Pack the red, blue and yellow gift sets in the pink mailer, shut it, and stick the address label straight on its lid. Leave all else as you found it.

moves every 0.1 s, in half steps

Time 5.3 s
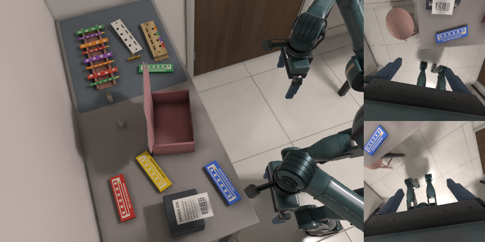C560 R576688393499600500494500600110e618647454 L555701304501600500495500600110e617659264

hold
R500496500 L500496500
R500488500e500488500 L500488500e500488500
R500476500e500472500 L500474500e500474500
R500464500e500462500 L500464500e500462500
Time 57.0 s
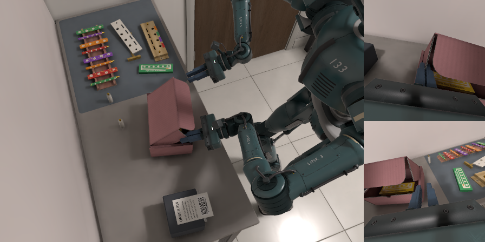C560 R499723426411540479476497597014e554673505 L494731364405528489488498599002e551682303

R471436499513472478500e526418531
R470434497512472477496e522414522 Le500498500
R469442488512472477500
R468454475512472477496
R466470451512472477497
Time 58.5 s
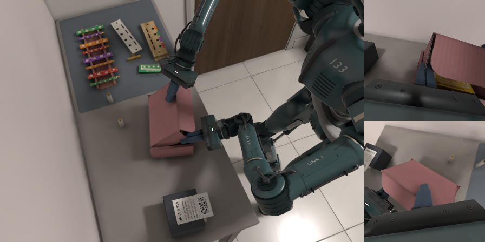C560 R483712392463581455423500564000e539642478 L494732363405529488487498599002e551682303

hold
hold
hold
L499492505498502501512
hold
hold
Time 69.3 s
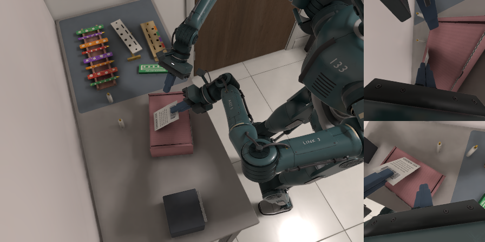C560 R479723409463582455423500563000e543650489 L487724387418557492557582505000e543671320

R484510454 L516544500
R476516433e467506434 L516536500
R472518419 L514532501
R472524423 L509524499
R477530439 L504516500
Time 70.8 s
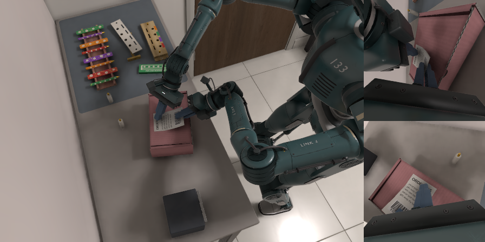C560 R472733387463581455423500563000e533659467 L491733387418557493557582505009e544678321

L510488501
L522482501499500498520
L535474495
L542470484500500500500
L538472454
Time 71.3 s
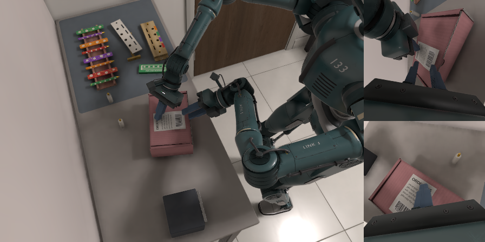C560 R472733387463581455423500563000e533659467 L500726385418557493557582505030e544675318

R501514502 L530476426e519476428
R501500502e500490496 L528478411e529472417
R505484501 L527478413e535474416
R534482503 L525480429e535478430
R560494506 L519486446
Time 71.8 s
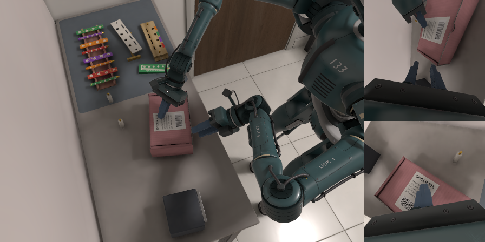C560 R477731387464582455422500563000e534655468 L507720363418557493557582505030e552668296

R545516505 L510492473
R520532502
R505524501 L497502499
R504512502
R504498502
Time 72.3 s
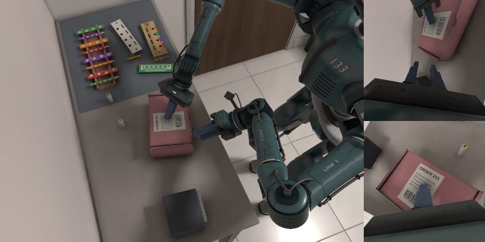C560 R481733388463581455422500563000e534653470 L508719361418558493557582505030e555667293

R508484502
R533480504
R559492504e509494527
R546516503e505518523
R519532500e499524505
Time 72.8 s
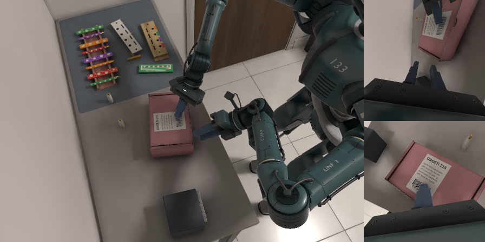C560 R490733389464582455423500563000e536653474 L508719361418557493557582505030e555668293

R505526501
L500500500
hold
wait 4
L497502499
hold
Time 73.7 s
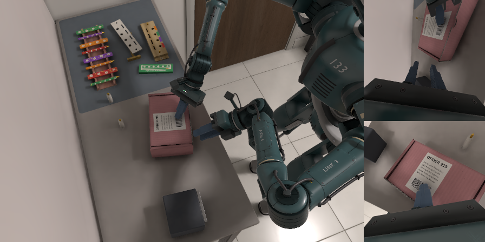C560 R490734388463581455422500563000e536654475 L508719361418557493557582505030e555668293

hold
hold
R502490503 L500500500500500500530
R501466509502500496540
R489442528500500500540
R483438553500500500540
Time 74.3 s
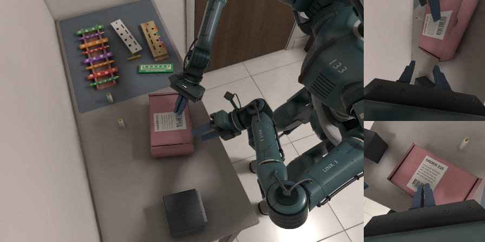C560 R490727391464582455423500563010e537650478 L508719361418557493557582505051e555668293

R479444569500500500540 L498500501
R476452573e531484556
R479462562e526490543
R485474544e520494530
R491488524
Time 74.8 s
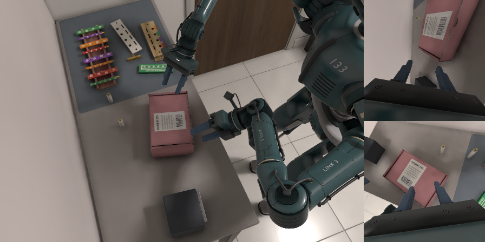C560 R484715408463582455422500563050e545646491 L508719361418558493557582505060e555668293

R498496508
hold
hold
hold
hold
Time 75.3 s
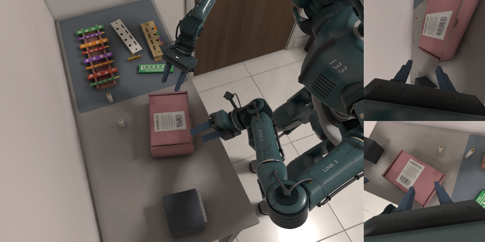C560 R484714409463582456423500563050e545646492 L508719361418557493557582505060e555668293

hold
hold
hold
hold
hold
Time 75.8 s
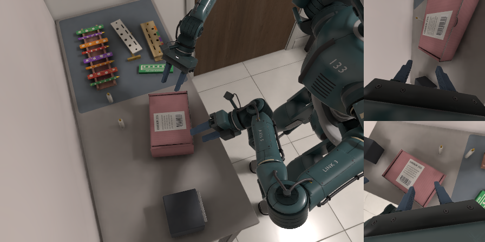C560 R484714409463582456423500563050e545646492 L508719361418557493557582505060e555668293

done
